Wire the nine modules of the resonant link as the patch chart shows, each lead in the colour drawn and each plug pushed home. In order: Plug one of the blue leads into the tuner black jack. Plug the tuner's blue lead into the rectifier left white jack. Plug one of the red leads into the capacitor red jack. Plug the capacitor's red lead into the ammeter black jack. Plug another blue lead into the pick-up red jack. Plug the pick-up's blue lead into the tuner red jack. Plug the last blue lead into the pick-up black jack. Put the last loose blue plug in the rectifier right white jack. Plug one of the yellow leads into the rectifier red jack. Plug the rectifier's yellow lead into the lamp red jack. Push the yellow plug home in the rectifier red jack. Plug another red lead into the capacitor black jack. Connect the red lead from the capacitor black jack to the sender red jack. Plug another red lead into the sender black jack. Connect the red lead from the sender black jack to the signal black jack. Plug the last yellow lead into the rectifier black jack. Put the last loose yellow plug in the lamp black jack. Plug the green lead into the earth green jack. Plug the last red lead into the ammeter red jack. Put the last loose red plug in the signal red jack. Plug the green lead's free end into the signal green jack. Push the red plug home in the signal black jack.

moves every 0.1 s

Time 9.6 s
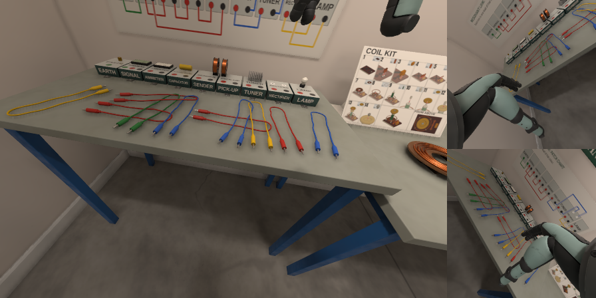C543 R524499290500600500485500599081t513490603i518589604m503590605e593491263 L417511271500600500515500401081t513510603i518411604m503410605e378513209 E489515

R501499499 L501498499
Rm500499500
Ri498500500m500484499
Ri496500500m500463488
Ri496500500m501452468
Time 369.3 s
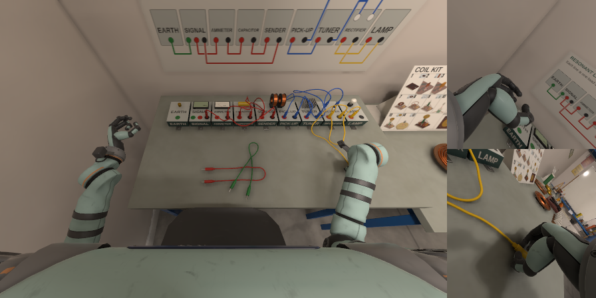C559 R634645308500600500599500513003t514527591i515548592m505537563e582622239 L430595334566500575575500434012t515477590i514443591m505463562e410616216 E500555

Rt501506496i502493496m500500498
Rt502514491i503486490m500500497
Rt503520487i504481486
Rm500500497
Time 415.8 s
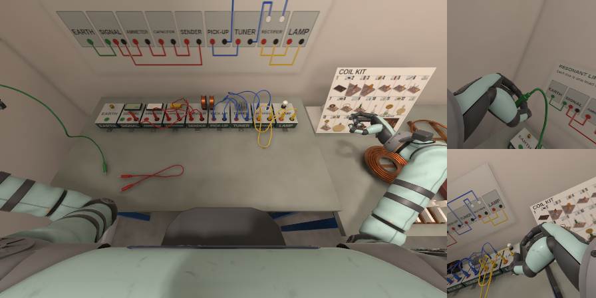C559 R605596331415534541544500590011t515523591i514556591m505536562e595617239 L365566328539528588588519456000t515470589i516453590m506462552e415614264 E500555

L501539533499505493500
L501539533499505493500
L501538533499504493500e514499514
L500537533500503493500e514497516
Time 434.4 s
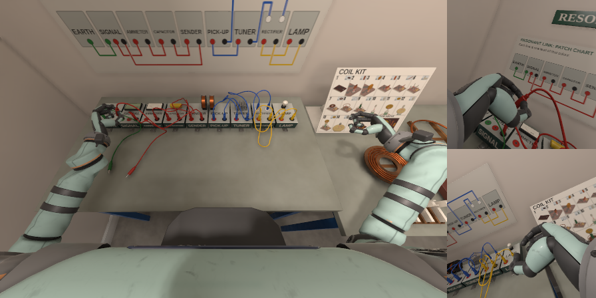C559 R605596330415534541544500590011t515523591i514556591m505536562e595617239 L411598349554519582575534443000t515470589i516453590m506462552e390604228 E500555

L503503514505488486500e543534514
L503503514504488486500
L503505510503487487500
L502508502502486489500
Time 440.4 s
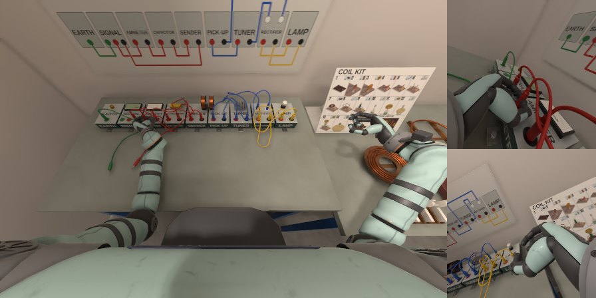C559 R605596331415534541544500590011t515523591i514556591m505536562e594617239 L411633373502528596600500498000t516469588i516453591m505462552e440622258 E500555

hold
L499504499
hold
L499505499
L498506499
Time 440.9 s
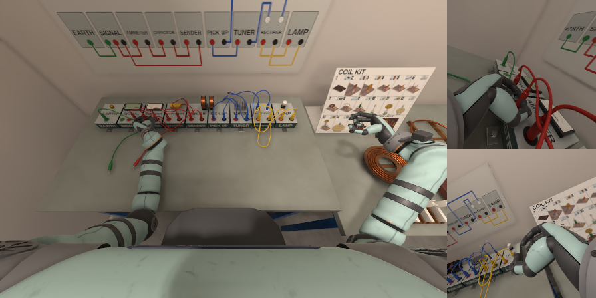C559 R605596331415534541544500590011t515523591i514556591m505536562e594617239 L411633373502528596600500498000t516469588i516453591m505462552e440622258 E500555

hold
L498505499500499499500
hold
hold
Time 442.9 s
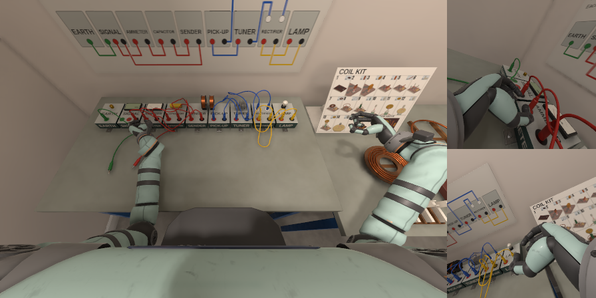C559 R605596330415534541543500590011t515523591i514556591m505536562e595617239 L412628362501528596600500499012t514477591i514443592m505463566e442624247 E500555

L499474469m500500498
L499472469m500500498e492502475
L499474472498501501500e479501477
L498478475495501501500m500500498e474499482
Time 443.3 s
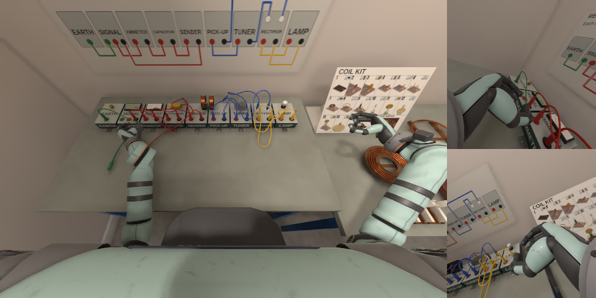C559 R605596330415534541543500590011t515523591i514556591m505536562e594617239 L412617349501529596600500499012t514477591i514443592m505463564e438625236 E500555

L498486480490502501500e474498489
L499493484486503502500e476497496
L499496487484504503500m500501500e475496500
L499497488483504503500e480497504
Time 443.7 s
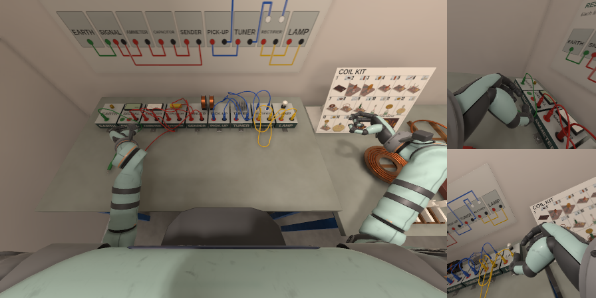C559 R605596331415534541543500590011t515523591i514556591m505536562e594617239 L411614342504547588600503494012t514477591i514443592m505463563e427624234 E500555

L499498489482504503500e491499507
L499499489482504503500e498500509
L499500489482504503500e497499510
L499501488482504503500e494498510
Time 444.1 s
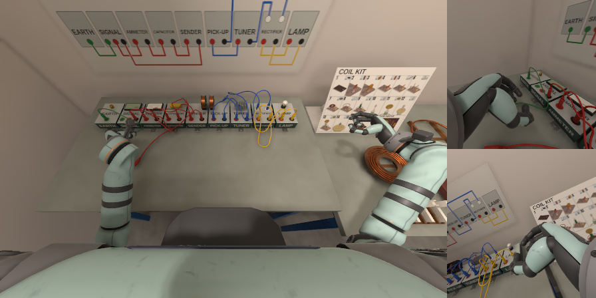C559 R605596330415534541544500590011t515523591i514556591m505536562e595617239 L411615336506569572599505487011t514477591i514443592m505464563e424623237 E500555

L499502488482504503500e499499511
L499503488482504503500e504500512
L499504488482504502500e500499512
L500504489482504503500e500499513
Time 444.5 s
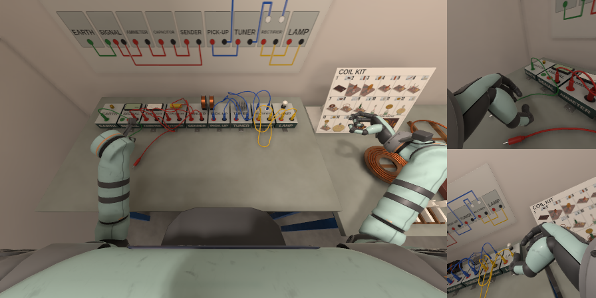C559 R605596331415534541544500590011t515523591i514556591m505536562e594617239 L411618331506586550598505479011t514477591i514443592m505464563e424623241 E500555

L499504489482504503500e504500513
L499505489482504503500e503499513
L499508488482503503500e505500510
L500511489483503503500e509501508
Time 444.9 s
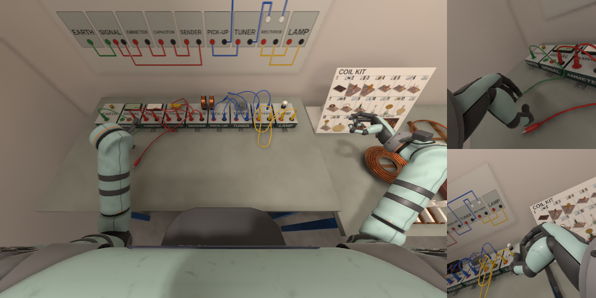C559 R605596330415534541544500590011t515523591i514556591m505536562e595617239 L411621325504597525596504472011t514477591i514443592m505464563e425622246 E500555

L500514489484504502500e510502506
L499514490485503502500e509501504
L499511492488502502500
L500507495492502501500
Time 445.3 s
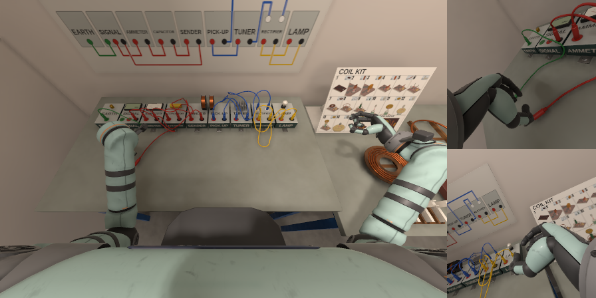C559 R605596330415534541544500590011t515523591i514556591m505536562e595617239 L411627320501600503594501467011t514477591i514443592m505464563e429623248 E500555

L500503497
hold
hold
L499505499
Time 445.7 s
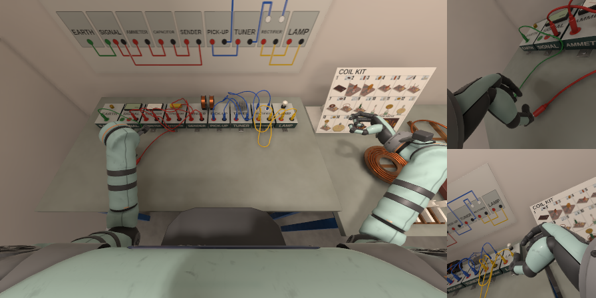C559 R605596330415534541544500590011t515523591i514556591m505536562e595617239 L411628320500600500594500466011t514477591i514443592m505464563e429623248 E500555

L499511499500501500500
L500517499500502500500
L500522498500502500500e481498486
L499524498500502500500
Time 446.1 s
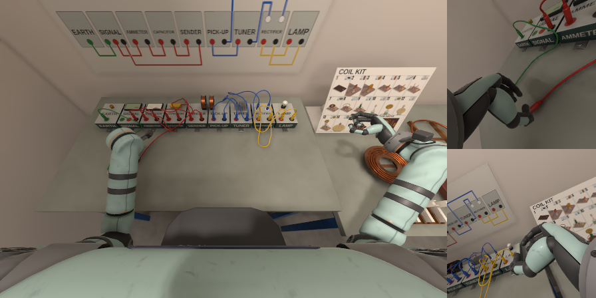C559 R605596330415534541543500590011t515523591i514556591m505536562e594617239 L411636320500600500593500464011t514477591i514443592m505464563e424622243 E500555

L499522498
L500517499
L500512499501501500500
L500507499
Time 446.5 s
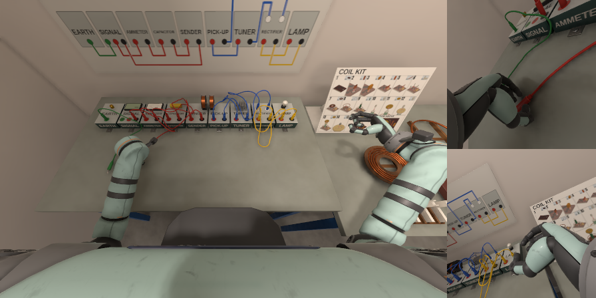C559 R605596330415534541544500590011t515523591i514556591m505536562e595617239 L411644319500600500593500463011t514477591i514443592m505464563e419622240 E500555

L499504499
L499502499
hold
hold
hold
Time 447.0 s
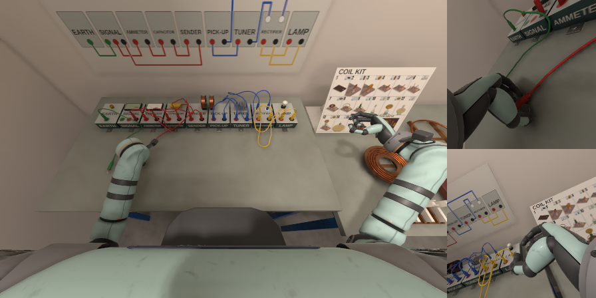C559 R605596331415534541544500590011t515523591i514556591m505536562e594617239 L411646320499600500593501462011t514477590i514444591m505464563e418621239 E500555

L500500499t500495500i500505500
hold
hold
Li500504501
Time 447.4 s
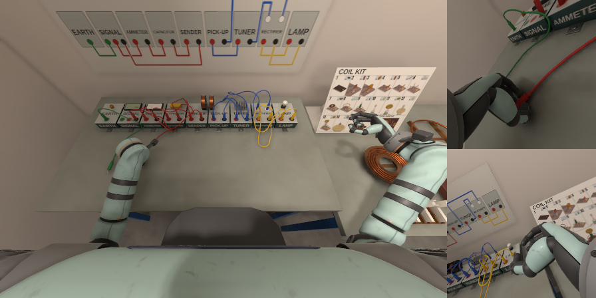C559 R605596331415534541544500590011t515523591i514556591m505536562e594617239 L411646319500600500593501462004t514473590i515448591m505464563e418621239 E500555

Li500504501
Lt500499500i500504501
Lt500499499i500503499
Lt501490494i502510494m500500498
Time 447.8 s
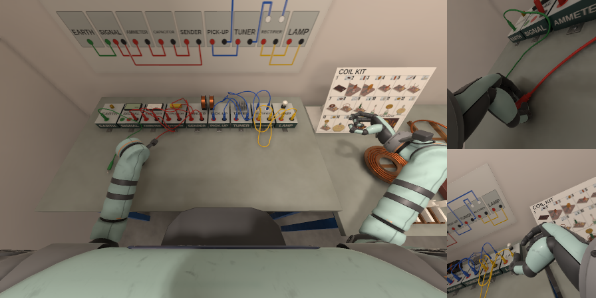C559 R605596331415534541544500590011t515523591i514556591m505536562e594617239 L411646320500600500593501462002t514472590i515451591m505464563e418621239 E500555

Lt503483489i504516489m500500497
Lt503481488i504517488
Lt503480488i504517488m500500497
Li504517489m500500497
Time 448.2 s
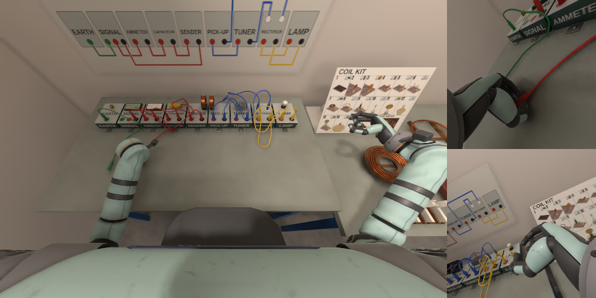C559 R605596330415534541544500590011t515523591i514556591m505536562e595617239 L411646319500600500593500462000t515470589i516453590m505464559e418621239 E500555

Lt503481489
Lm500500497
hold
L500496499
L499492499i504518488m500500498
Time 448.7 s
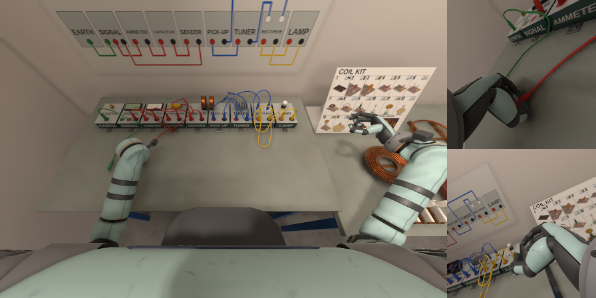C559 R605596330415534541544500590011t515523591i514556591m505536562e595617239 L411646319500600500593500462000t514470589i516453590m505464556e419621239 E500555

L499484500
L500475500500500499500e508502509
L500467501502501498500i504518487m500499499e509501510
L498463502506501496500e508501510
